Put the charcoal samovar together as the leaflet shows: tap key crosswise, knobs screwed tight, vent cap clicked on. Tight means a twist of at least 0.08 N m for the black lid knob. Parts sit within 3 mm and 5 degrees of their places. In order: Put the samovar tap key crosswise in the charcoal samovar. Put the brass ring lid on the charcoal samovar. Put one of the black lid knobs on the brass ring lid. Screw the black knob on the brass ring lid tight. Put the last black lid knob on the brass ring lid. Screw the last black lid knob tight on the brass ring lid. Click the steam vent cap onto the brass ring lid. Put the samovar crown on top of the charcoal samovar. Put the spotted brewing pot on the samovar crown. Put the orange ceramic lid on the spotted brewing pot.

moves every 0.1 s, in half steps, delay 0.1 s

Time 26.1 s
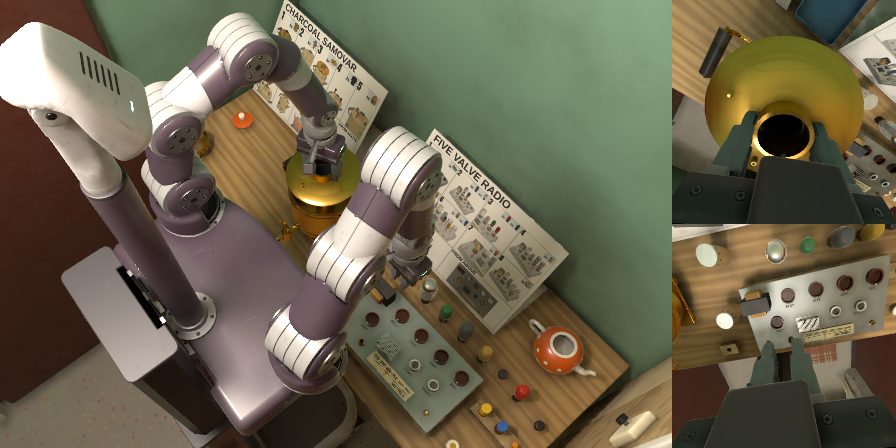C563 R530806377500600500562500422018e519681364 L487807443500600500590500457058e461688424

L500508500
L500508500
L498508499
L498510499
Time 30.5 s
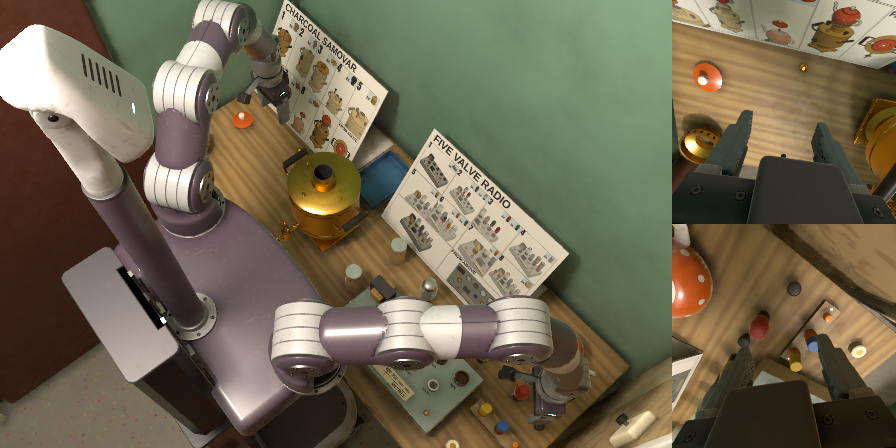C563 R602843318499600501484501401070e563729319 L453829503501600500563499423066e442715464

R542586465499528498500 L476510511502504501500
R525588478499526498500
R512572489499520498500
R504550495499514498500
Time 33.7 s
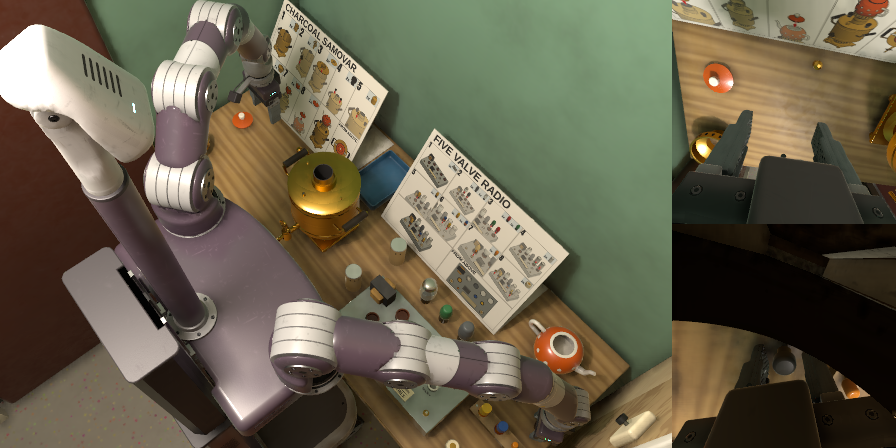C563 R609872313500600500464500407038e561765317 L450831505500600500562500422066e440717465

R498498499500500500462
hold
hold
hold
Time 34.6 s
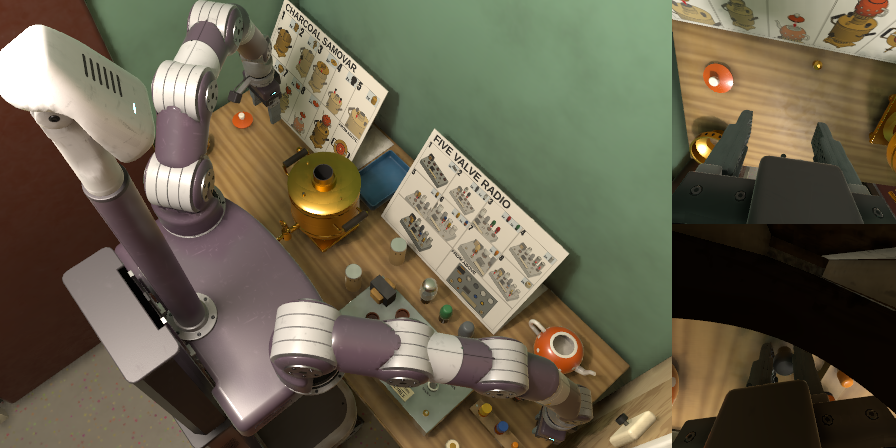C563 R609864314500600500465500406021e563751318 L450831505500600500562500422066e440717465

R467398534499462502500
R452410548499448502500
R443430558501436502500
R437448562501430502500
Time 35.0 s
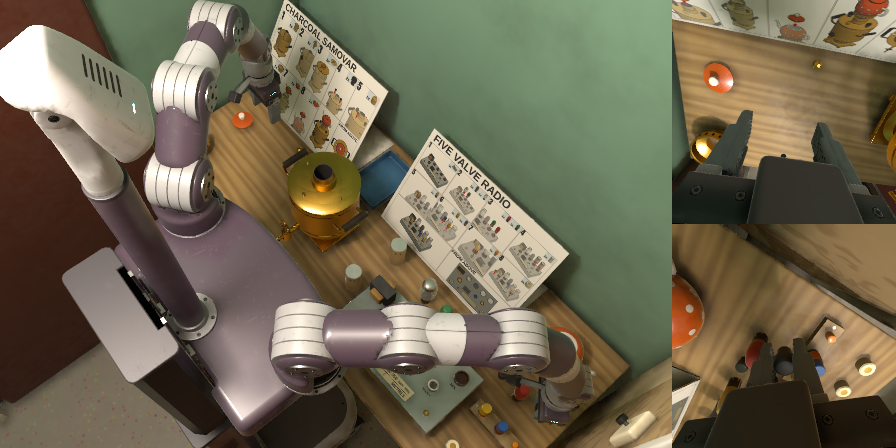C563 R601845322502600499494499400021e563727323 L450831505500600500562500422066e440717465

R436464564501428502500
R436472564501426502500
R434478566501426502500
R436478566499426502500
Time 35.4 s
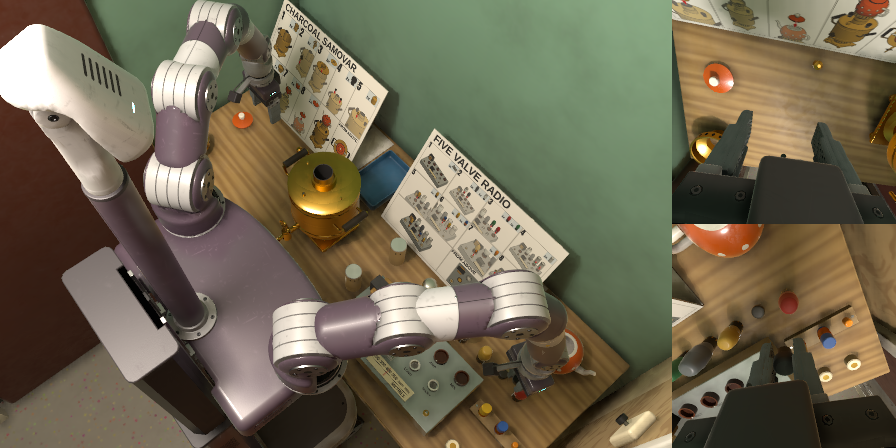C563 R589838335501600500544500410021e559716333 L450831505500600500562500422066e440717465

R436478564499428502500 L498498499
R436478564501428502500
R435480564502428501500
R435480564502426501500
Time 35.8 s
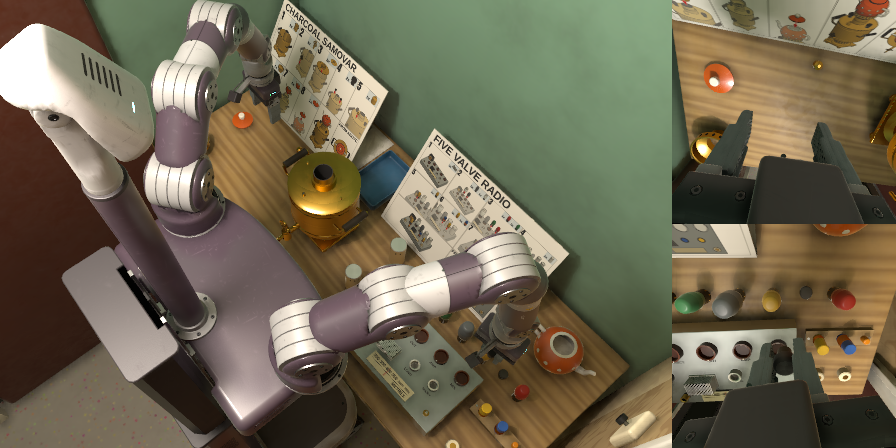C563 R576834349501600500583499444021e554709344 L450831505500600500562500422066e440717465

R436480564501426502500
R437480562501426502500
R437480562502426501500
R439478563502428501500
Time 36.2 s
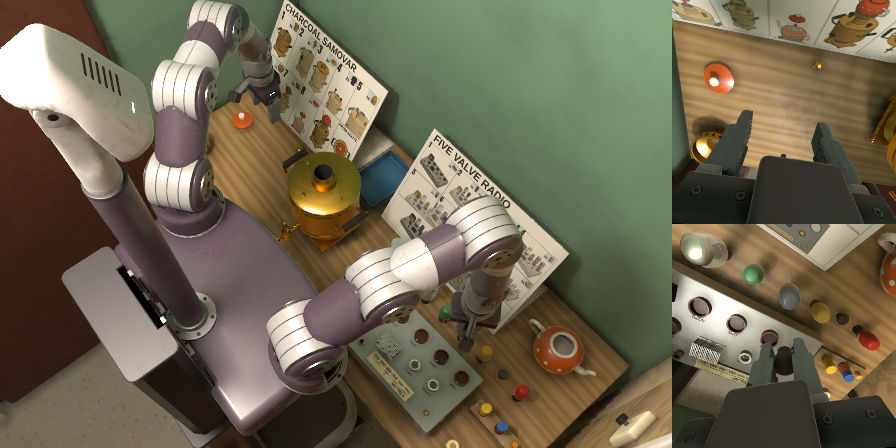C563 R563830362500600500600500494021e546704356 L450831505500600500562500422066e440717465

R438480565499428502500
R436480564499428502500
R438480565502426501500
R439480563502426501500
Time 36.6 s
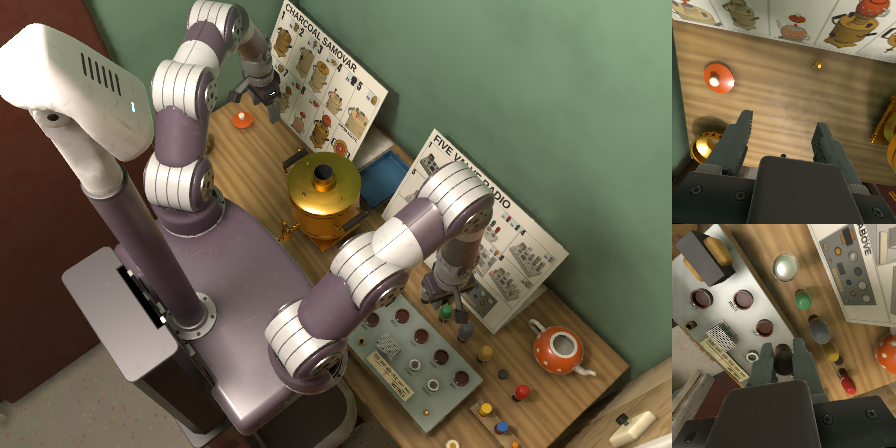C563 R550826376500600500590500544021e536700367 L450831505500600500562500422066e440717465

R439480563501428502500
R437480562501428502500
R438480565501426502500
R438480565502426501500
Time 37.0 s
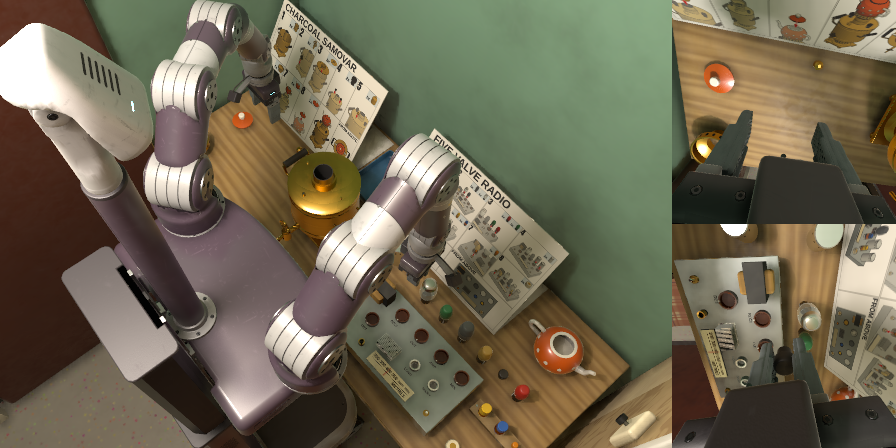C563 R537822389500600500556500583021e524697376 L450831505500600500562500422066e440717465

R438478565502428501500
R438478565501428502500
R439480563501426502500
R439480563501426502500
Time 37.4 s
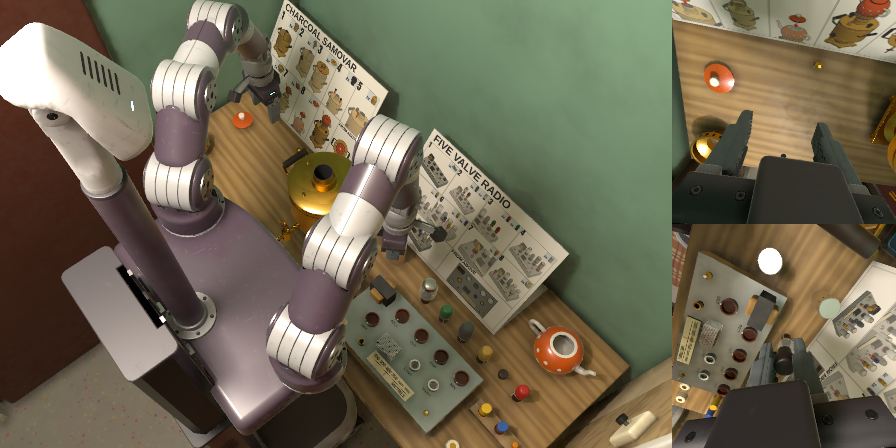C563 R524817403500600500507500600021e512695382 L450831505500600500562500422066e440717465

R438480565502428501500
R438480565502428501500
R438480565501426502500
R438480565499428502500
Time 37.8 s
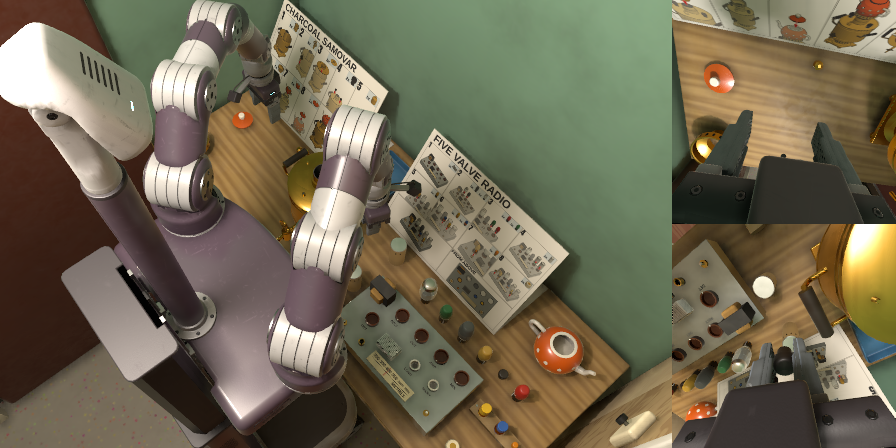C563 R511813417500600500456500590021e501695386 L450831505500600500562500422066e440717465

R441480562501430502500
R445482556501436502500
R457486543502450501500
R470490531502464501500
